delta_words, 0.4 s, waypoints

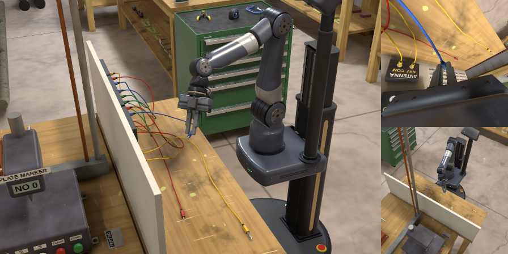R -25 884 1385, -19 82 -54, 94 -1 -33, 11. Base. Camera 1051, -2 53 85, 100 3 0

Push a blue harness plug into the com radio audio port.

R left 51 up 49 away 33 cw 25 close 11 B500500500
